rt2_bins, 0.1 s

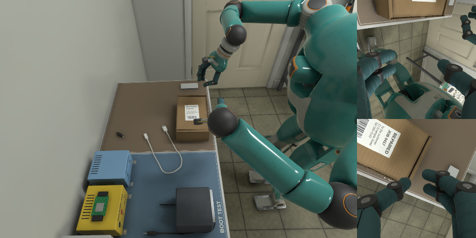R 492 -93 156, 44 -5 -90, 46 -84 27, 16, tips 0 -16 146, 12 16 147, -12 17 147. L 451 147 191, -15 -68 -71, 3 -73 69, 59, tips 0 39 145, 12 -38 147, -12 -38 146. Base. Camera 573 642 763, 4 -65 -76, -100 0 -5

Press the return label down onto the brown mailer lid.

0 130 134 124 128 128 128 241 128 130 128 128 126 128 128 126 128 128 128 128 128 128 128 134 128 128 128 128 128 128 128 128 128 128 128 128
